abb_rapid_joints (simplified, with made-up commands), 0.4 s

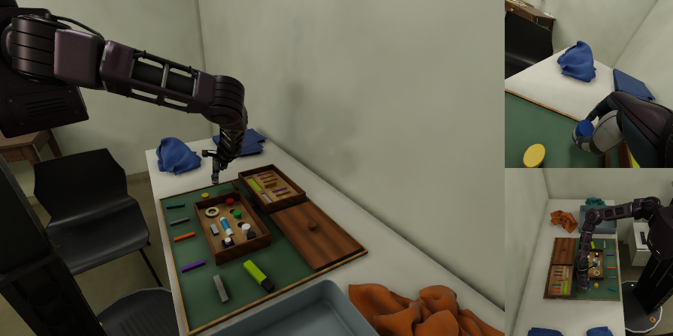R joints 69 35 -120 79 132 -16 -47, 455 -77 87, -21 14 -97, 56 83 0, 12, tips 12 21 104, 13 55 106, 6 36 56, -8 34 51, -18 33 46. Torso joints 819. Base. Camera -45 -729 573, 64 59 -49, 66 -75 -3
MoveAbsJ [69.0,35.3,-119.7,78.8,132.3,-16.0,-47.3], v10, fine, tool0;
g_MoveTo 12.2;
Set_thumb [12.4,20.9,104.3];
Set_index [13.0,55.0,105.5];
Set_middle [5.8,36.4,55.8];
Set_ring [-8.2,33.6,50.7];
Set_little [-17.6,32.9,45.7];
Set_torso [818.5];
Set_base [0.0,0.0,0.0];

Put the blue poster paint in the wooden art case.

MoveAbsJ [76.4,51.8,-129.4,94.5,134.9,-5.4,-44.2], v300, fine, tool0;
g_MoveTo 0.0;
Set_thumb [13.6,34.8,100.7];
Set_index [14.9,41.3,101.6];
Set_middle [5.8,37.4,53.2];
Set_ring [-8.1,34.5,47.6];
Set_little [-17.7,34.0,43.7];
Set_base [0.0,0.1,0.0];
